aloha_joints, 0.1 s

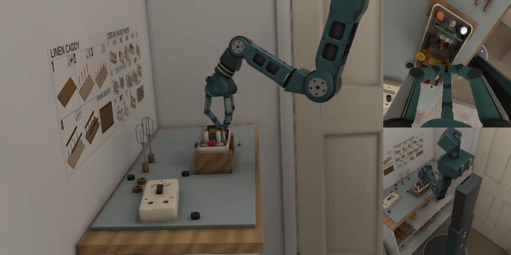R joints 25 10 111 13 -84 162, 454 -143 138, -1 0 -100, -100 6 1, 8, tips 0 -15 153, 9 5 151, -10 5 152. Torso joints 838. Base. Camera 365 1368 527, 12 -96 -25, -99 -10 -8
[0.430, 0.177, 1.941, 0.233, -1.465, 2.832, 0.05, 0.000, -0.015, 0.153, 0.009, 0.005, 0.151, -0.010, 0.005, 0.152, 0.838, 0.000, 0.000, 0.000]

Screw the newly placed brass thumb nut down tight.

[0.507, 0.232, 1.874, 0.536, -1.634, 2.384, 0.08, 0.000, -0.013, 0.153, 0.012, 0.007, 0.153, -0.012, 0.007, 0.154, 0.838, 0.000, 0.000, 0.000]
